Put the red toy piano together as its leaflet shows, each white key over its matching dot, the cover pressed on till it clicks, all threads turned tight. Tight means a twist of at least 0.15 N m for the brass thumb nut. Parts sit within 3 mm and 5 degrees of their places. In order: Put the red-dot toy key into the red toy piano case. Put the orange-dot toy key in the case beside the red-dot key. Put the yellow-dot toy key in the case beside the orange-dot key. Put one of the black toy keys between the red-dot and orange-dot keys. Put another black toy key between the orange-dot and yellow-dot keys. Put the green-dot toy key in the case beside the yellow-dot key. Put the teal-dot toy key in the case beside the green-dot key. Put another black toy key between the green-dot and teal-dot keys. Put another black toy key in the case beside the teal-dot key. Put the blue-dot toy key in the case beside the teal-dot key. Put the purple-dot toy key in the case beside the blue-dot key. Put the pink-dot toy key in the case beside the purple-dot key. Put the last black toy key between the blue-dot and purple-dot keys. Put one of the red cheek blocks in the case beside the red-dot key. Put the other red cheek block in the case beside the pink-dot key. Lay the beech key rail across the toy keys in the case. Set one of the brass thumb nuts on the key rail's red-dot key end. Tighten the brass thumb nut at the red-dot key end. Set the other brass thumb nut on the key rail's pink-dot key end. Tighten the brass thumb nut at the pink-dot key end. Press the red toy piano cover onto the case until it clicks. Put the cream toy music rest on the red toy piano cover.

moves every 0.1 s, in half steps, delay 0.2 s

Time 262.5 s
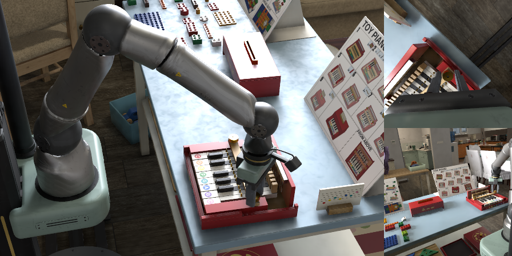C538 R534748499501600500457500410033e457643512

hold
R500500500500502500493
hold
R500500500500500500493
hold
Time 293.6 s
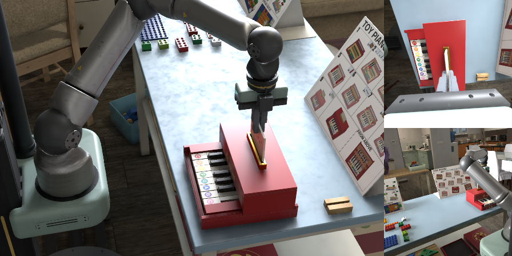C538 R537720528500600500598500518004e467663586

R500516500
R500516500
R500512500
R500506500
R500502500
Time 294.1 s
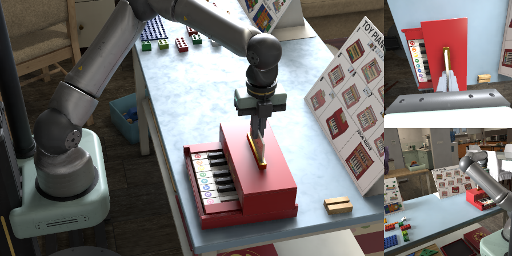C538 R537724528500600500598500518004e468664586

hold
hold
R500502500500500500526
hold
hold
hold
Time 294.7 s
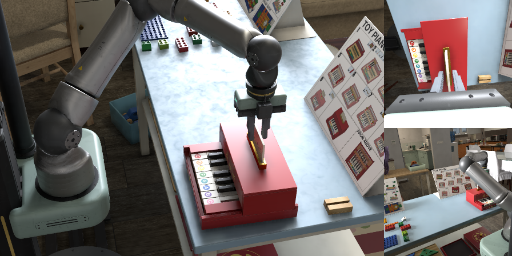C538 R537724528500600500598500518030e468664586

R500490500
R500476500
R494456498
R484436495e484482493
R468426493
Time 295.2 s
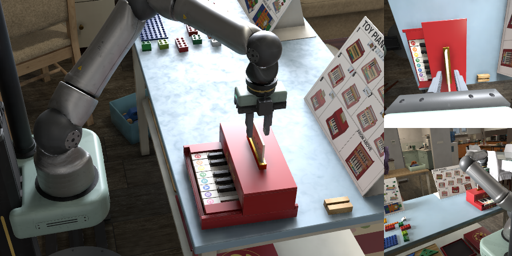C538 R536719528500600500598500518030e466662585

R450432490
R442440488
R446446488
R458458490
R472472493e486494501
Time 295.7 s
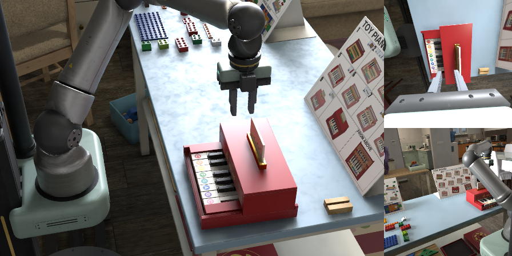C538 R525702525501600500598499518030e458655584

R486486497e496500502
hold
R498500498
R500500500
hold
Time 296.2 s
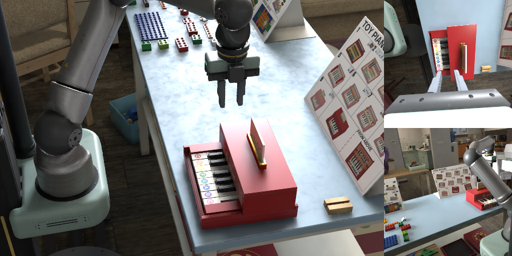C538 R520697524500600500598500518030e454653584

hold
hold
hold
hold
hold
